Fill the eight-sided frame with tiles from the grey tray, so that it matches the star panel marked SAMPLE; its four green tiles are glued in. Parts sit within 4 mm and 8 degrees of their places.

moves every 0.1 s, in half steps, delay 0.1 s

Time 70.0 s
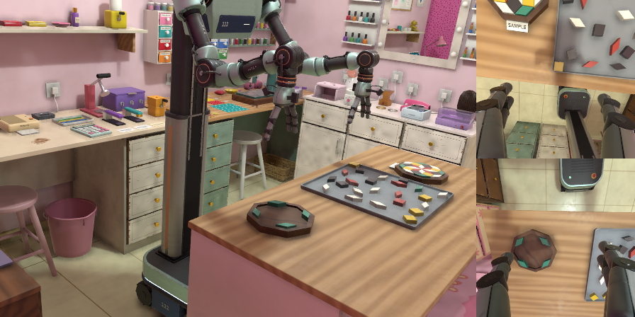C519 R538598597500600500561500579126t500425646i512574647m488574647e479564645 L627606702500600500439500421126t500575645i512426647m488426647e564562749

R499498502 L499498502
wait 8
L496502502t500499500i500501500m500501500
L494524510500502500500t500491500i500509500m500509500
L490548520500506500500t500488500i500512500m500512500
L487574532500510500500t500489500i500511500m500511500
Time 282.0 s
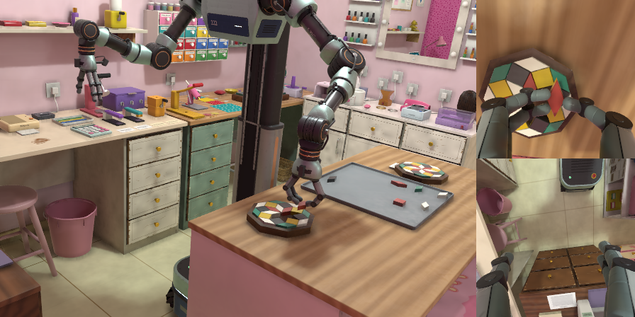C519 R361598680500600500567500426126t500425646i512574647m488574647e418564730 L552642560500600500580500440016t500518630i512485631m488486631e585546622

B507496477
L505498503
hold
hold
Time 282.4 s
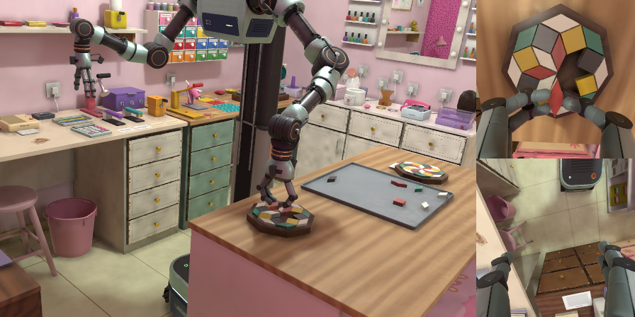C519 R354598691500600500561500421126t500425646i512574647m488574647e415564737 L536642556500600500575500434016t500518630i512485631m488486631e574546616

hold
hold
hold
hold
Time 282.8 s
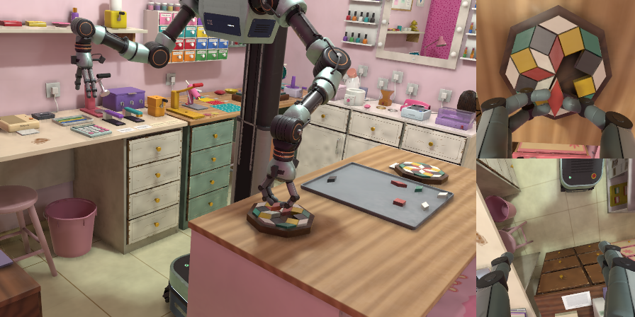C519 R355598691500600500562500421126t500425646i512574647m488574647e415564736 L537643556500600500576500434016t500518630i512485631m488486631e574546616

hold
hold
hold
L503512499500498500500
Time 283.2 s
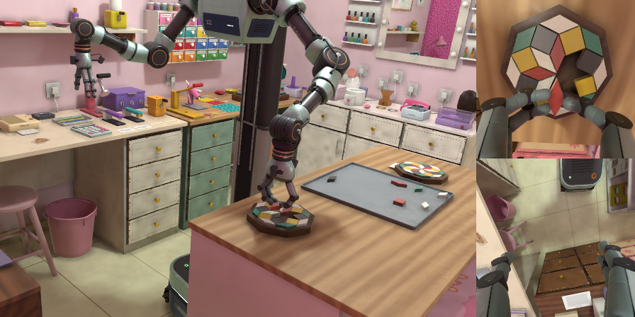C519 R355598691500600500562500421126t500425646i512574647m488574647e415564736 L536643556500600500576500435016t500518630i512485631m488486631e574546616

L501526498500496500500
L500522500
hold
hold
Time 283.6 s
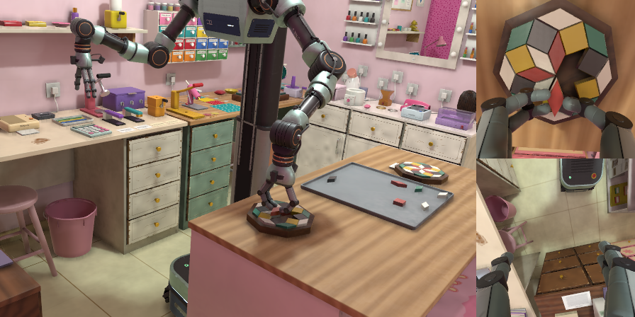C519 R355598691500600500562500421126t500425646i512574647m488574647e415564736 L537647555500600500577500436016t500518630i512485631m488486631e571550617

hold
hold
hold
L499496502
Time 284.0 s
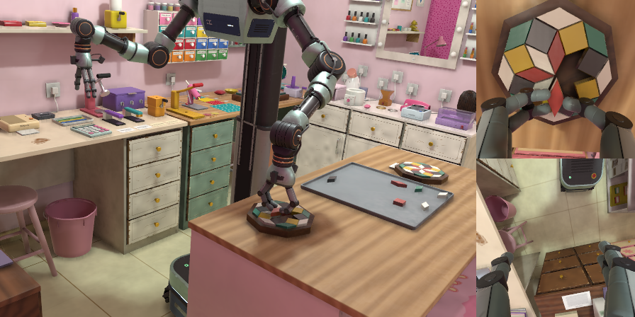C519 R355598691500600500562500421126t500425646i512574647m488574647e415564736 L537647555500600500577500436016t500518630i512485631m488486631e571550617

hold
L499496502
hold
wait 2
L500500504
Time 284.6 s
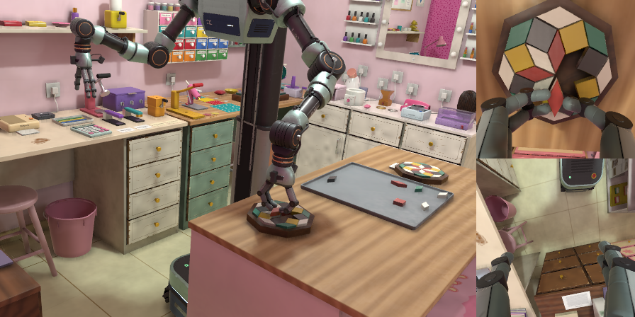C519 R355598691500600500562500421126t500425646i512574647m488574647e415564736 L537647555500600500577500436016t500518630i512485631m488486631e571550617

L500506504
L500512504
L501516503
L499512502500498500500
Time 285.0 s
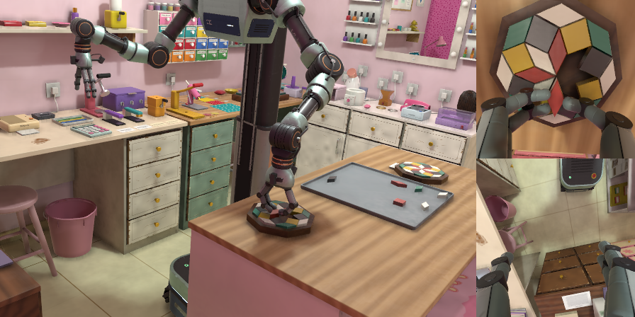C519 R355598691500600500562500421126t500425646i512574647m488574647e415564736 L536649556500600500577500436016t500518630i512485631m488486631e570551617

L494504499500496500500
hold
hold
L501498503t500493496i500505498m500506497
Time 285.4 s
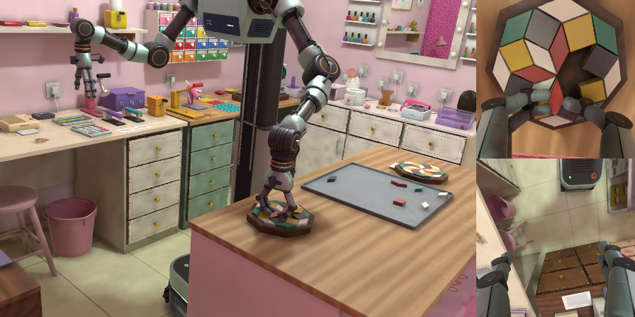C519 R355598691500600500562500421126t500425646i512574647m488574647e415564736 L536650555500600500578500437016t500518630i512485631m488486631e567553617

L501500503t500498498i500502499m500502499
Lt500501500i500499500m500499500
L501494503t500502500i500498500m500498500
L506470501500502500500t500504500i500496500m500496500
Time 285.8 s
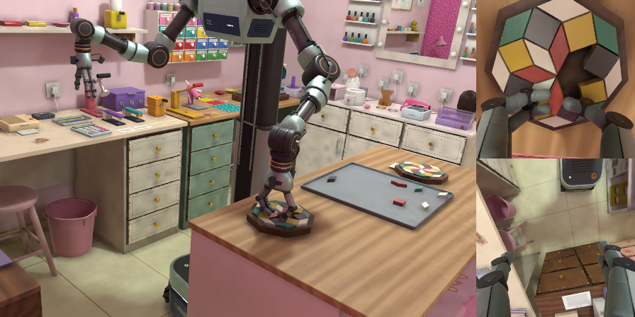C519 R355598691500600500562500421126t500425646i512574647m488574647e415564736 L536651555500600500578500437016t500519630i512485631m488485631e567553617

L518450504500506500500t500507500i500492500m500491500
L553456509500516500500t500504500
L589476515500528500500m500495500
L608490515499534502500m500499500
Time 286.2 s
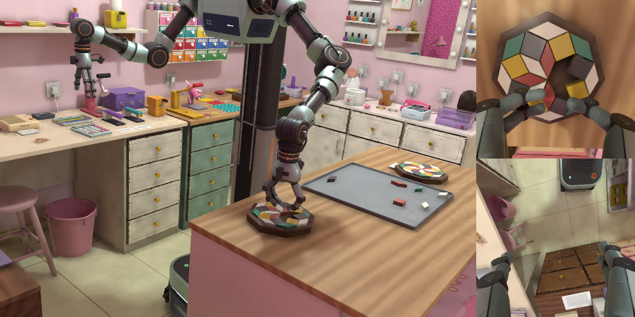C519 R355598691500600500562500421126t500425646i512574647m488574647e415564736 L543643556500600500572500431029t500524630i512478631m488477631e575545616

L611496515499534502500m500500499
L613498516500534500500
L610498517500536500500
L608496515500536500500
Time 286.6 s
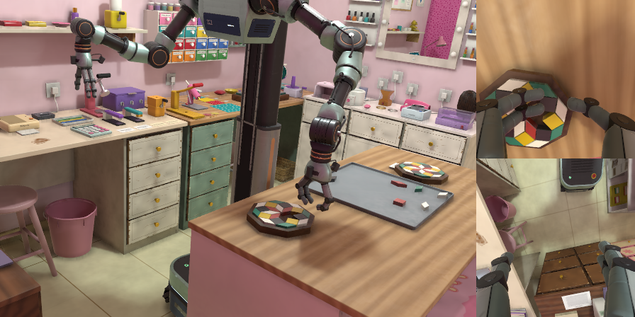C519 R355598691500600500562500421126t500425646i512574647m488574647e415564736 L567643559500600500553500415030t500524630i512477631m488477631e585530614

L611496515500534500500
L596496515500530500500
L577498513500524500500
L541498506498514499500
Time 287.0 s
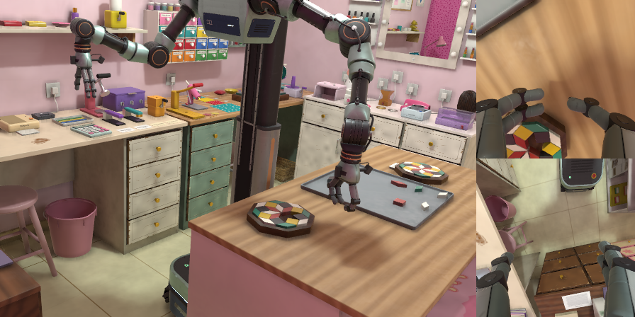C519 R355598691500600500562500421126t500425646i512574647m488574647e415564736 L588643562499600500531500405030t500524630i512477631m488477631e589524614

L513498506
hold
L498496503501500498500
hold
